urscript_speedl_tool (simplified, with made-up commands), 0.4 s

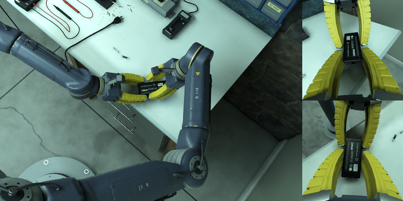R 53 1029 435, -56 83 -8, -13 0 99, 51. L 12 1040 430, 88 47 11, 13 0 -99, 51. Camera 1063, 4 94 35, 100 -4 0

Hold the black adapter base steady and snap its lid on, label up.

right: speedl(in_tool([0.000, 0.000, 0.000, 0.00, 0.00, 0.00]), a=5)
right: rq_move(92)
left: speedl(in_tool([-0.001, 0.000, 0.000, 0.00, 0.00, 0.00]), a=5)
left: rq_move(94)
